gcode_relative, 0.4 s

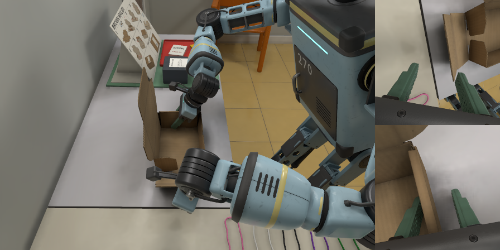R 524 -117 23, 47 -21 -86, -21 -97 12, 44. L 547 280 138, 1 -43 -90, -52 -77 36, 58. Base. Camera 623 680 733, -13 -73 -67, -98 17 1

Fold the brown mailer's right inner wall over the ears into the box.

T1 G91 G1 X0.0 Y0.0 Z0.0 A0.0 B0.0 C0.0 S43.5
T2 G91 G1 X12.4 Y1.7 Z-46.4 A-3.3 B5.2 C17.3 S58.1
